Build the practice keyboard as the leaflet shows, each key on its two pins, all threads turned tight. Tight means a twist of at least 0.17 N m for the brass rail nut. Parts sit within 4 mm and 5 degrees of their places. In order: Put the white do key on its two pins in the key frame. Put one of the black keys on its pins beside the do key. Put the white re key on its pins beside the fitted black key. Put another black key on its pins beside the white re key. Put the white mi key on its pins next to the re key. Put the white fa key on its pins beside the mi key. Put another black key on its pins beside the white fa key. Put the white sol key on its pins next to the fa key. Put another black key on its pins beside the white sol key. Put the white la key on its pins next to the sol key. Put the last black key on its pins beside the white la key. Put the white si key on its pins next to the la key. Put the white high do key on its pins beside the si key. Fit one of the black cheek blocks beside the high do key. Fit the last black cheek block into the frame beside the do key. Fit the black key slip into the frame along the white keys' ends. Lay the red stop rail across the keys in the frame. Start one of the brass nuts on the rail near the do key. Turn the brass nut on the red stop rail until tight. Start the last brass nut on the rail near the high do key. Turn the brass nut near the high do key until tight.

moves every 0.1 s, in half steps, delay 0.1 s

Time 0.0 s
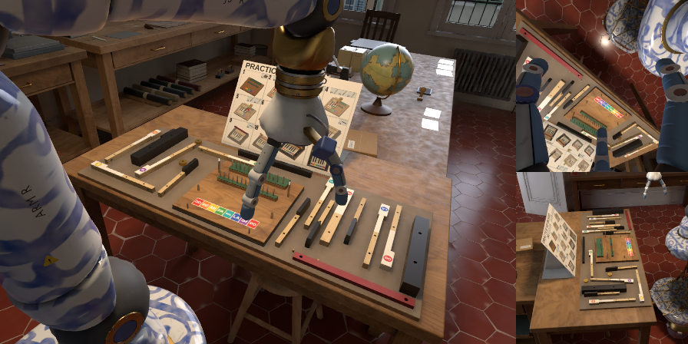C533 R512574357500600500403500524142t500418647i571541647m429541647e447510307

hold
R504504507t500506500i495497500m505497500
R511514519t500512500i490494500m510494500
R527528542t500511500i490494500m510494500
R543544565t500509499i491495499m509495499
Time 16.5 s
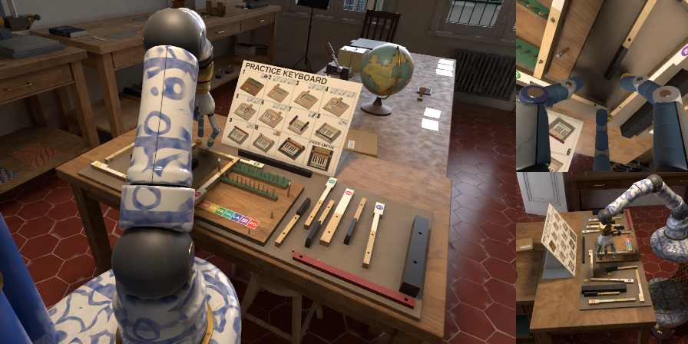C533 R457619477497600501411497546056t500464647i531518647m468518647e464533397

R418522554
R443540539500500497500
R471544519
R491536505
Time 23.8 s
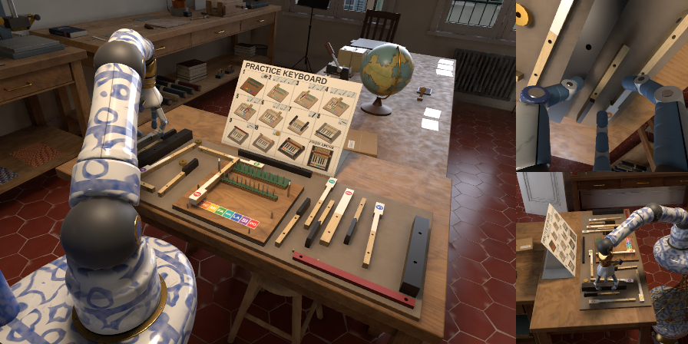C533 R415628502500600500412500547058t500465647i532519647m467519646e431552422

R497516503
hold
hold
hold
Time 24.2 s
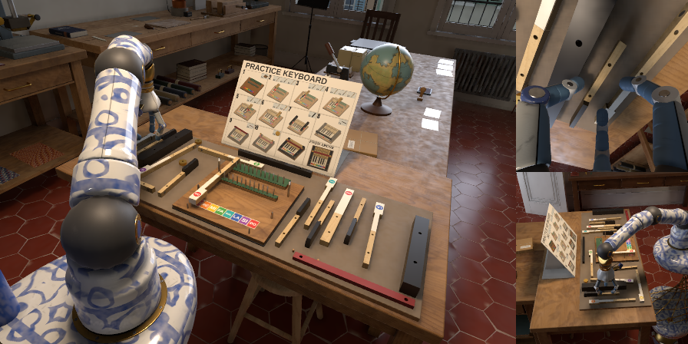C533 R414631503500600500412500547053t500465647i530517647m470518646e430556424

R501500499500516500500t500503500i497498500m502499500
R501500499500534500500t500509500i493496500m507496500
R501500499500562500500t500512500i489494500m510494500
R501500499500588500500t500508500i491495500m510494500
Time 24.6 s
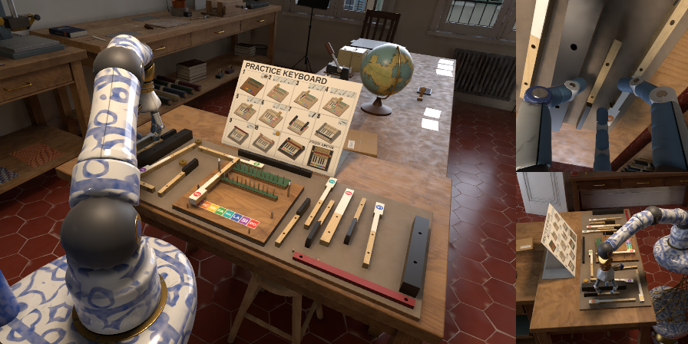C533 R415631503500600500421500562044t500471647i526515647m474516646e430555424

R501500499499604499500t500507497i491495496m508495497
R503500497499610499500t500502500i498499500m501499500
R503500497500614500500t500503499i496497499m503498499
R504500499500614500500t500511496i486492494m514492494
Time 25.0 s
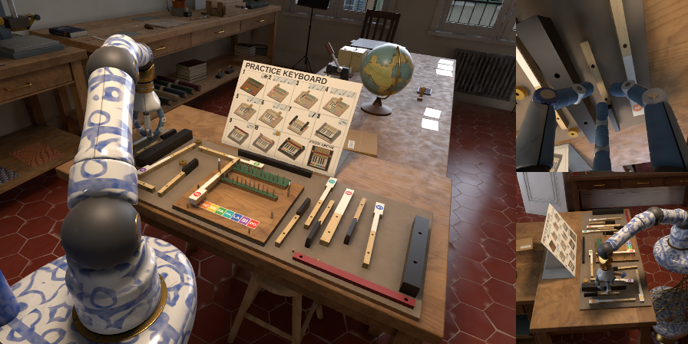C533 R415631502500600500487500599026t500479646i518511645m482511645e427555423

R503498497500614500500t500501500i499499500m501500500
R503500497500614500500t500508497i490494495m510494495
R503500497500614500500t500494503i508505504m493504504
R504500499499614501500m494503503
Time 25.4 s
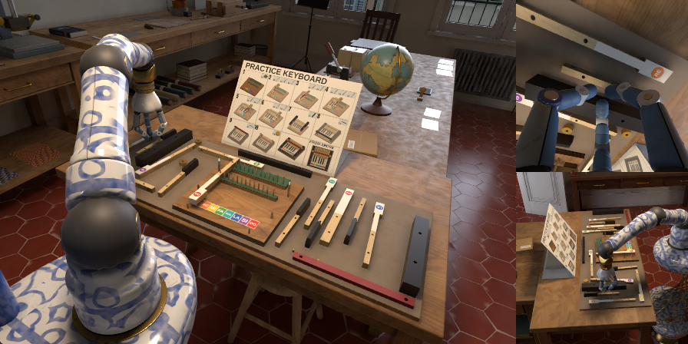C533 R416631502500600500566500575010t500485644i510506643m489506643e424554422

R503500500499614501500
R503500497499614499500
R503500497499608499500e477506497
R501500499500598500500
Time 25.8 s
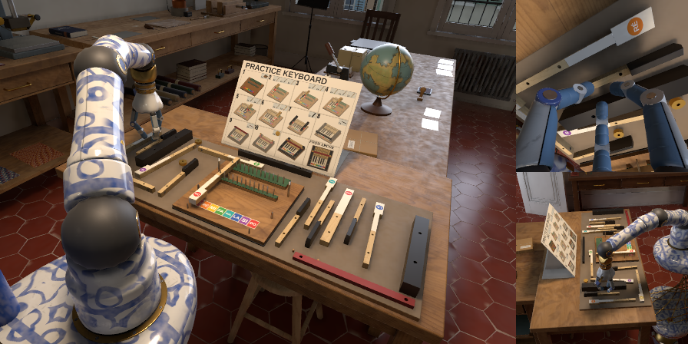C533 R416631502500600500600500501025t500479646i517510646m482510646e421555422

R501498499500574500500
R503498500500546500500
R500500500500524500500
R500500500
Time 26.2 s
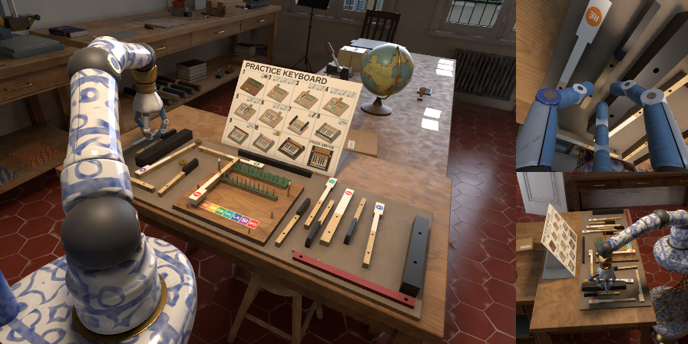C533 R417631502499600500589501454025t500479647i518511646m482510646e418556421

hold
hold
R500508500
R500520500
R500530500499500499500
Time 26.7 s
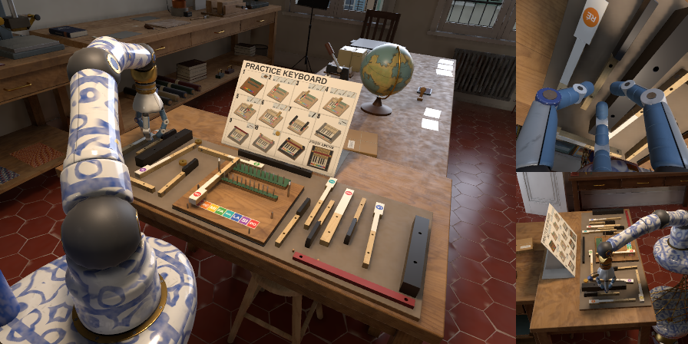C533 R416632502500600500588500453025t500479647i518511646m482510646e418556421

R501536501
R501530501
R501522499
R500512497
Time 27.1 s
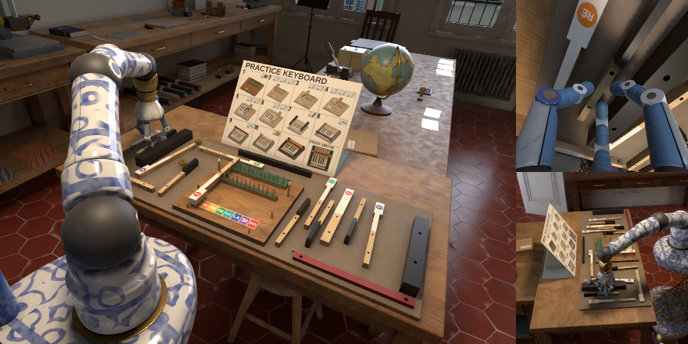C533 R417638502500600499588499453025t500479647i518511646m482510646e417559423

R500504500
hold
hold
Rt500509500i497498500m504498500
Rt500511500m503498500
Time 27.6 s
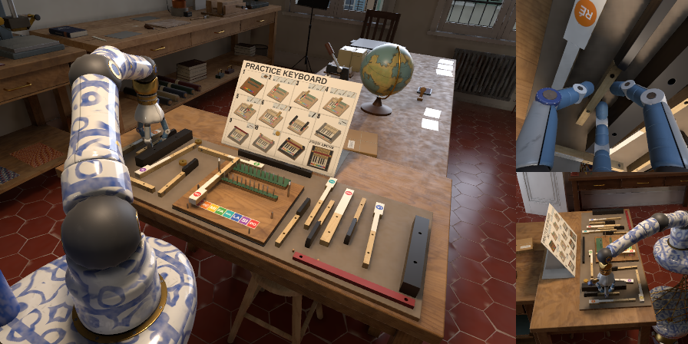C533 R417640502500600500588500453025t500479647i518511646m482510646e417559423

Rm503499500
Rt500511499m502499500
Rt500514497i497497500m503497500
Rt500516495i497494499m504495500
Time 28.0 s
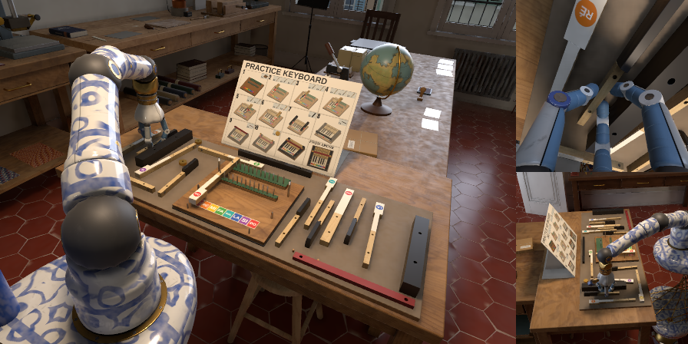C533 R417640502500600500588500453018t500487649i516511647m484511647e417559423

Rt500517492i496491498m505492498
Rt500517489i495488495m505489496
R501502499t500513491i494485494m504486495
hold
hold
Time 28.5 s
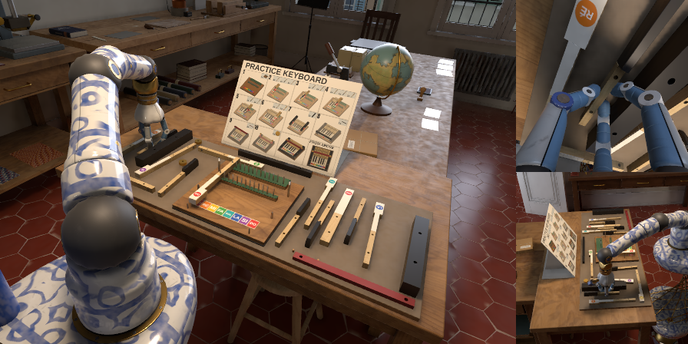C533 R417640502500600500588500453016t500489648i515511647m485511648e417559423

hold
R500484500
R500462500
R500432500
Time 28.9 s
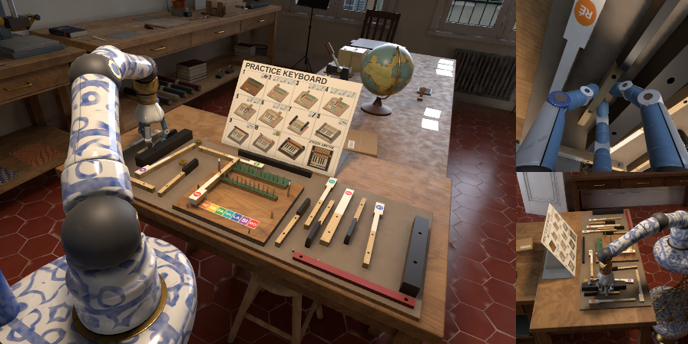C533 R417639502500600500588500453016t500487648i515509647m485509647e417559422

R504414499500496500500
R516418490500480500500
R531434480500458500500
R548464469500436500500
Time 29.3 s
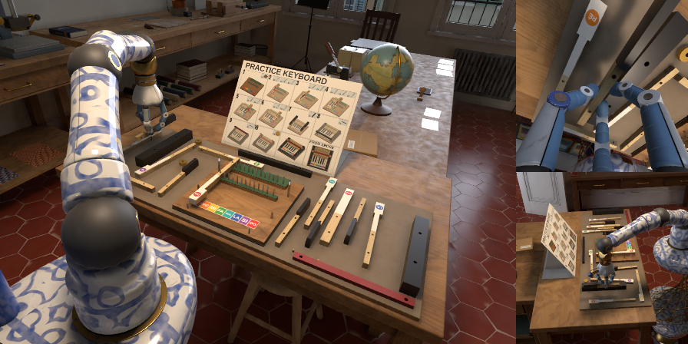C533 R418623501500600500591500458016t500487648i515509647m485509647e419553420

R561488462500418500500
R564498459500410500500
R567498456500408500500
R567498456500410500500
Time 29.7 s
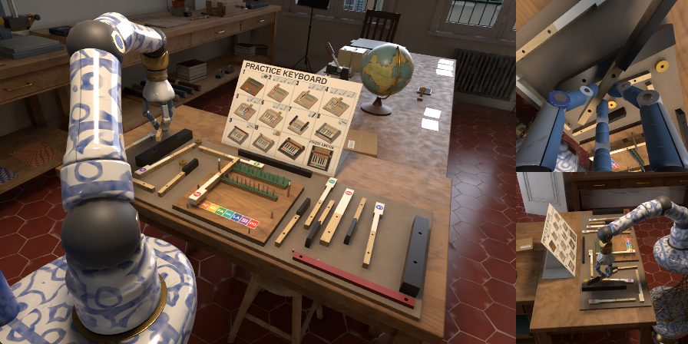C533 R430619494500600501599500513015t500486648i513508646m486509647e425541413

R568498458499408499500
R567498459499408499500
R567498459500408500500
R567498459500410500500e538474473
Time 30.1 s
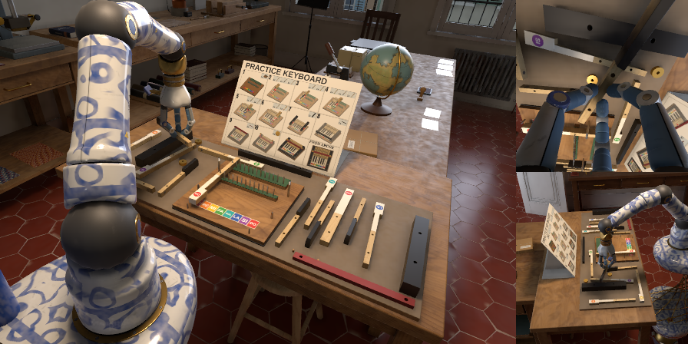C533 R444619484500600500569499572014t500486648i513508646m486508647e435532407

R567498459500410500500e535478473
R565500458499410499500
R568500458499408499500
R567498459500408500500
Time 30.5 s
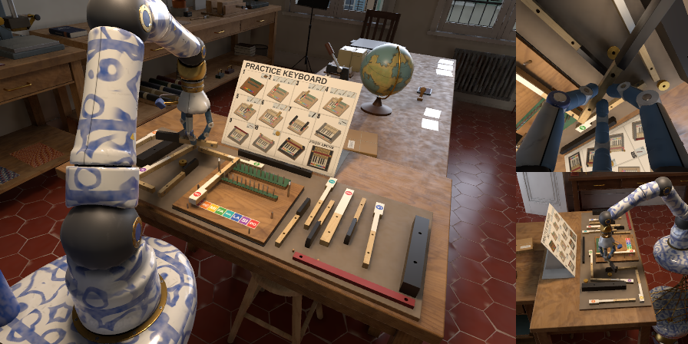C533 R459619475500600501509499600014t500486648i513508646m486508647e443526401

R567498459500408500500
R567498456499410499500
R565502458499410499500
R560508464499418499500
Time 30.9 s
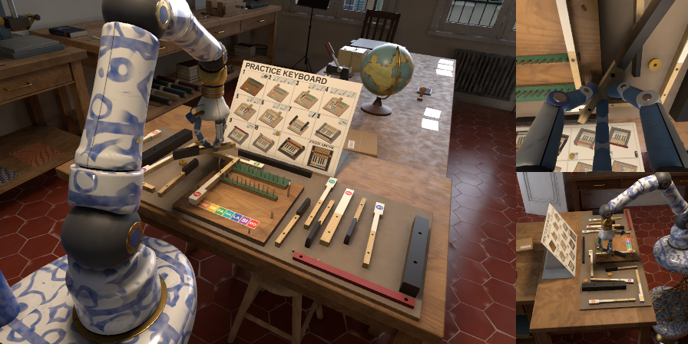C533 R473619466500600501445499583014t500486648i513508646m486508647e452523395

R548518472500434500500
R528526483500460500500
R511528492500484500500
R501518499
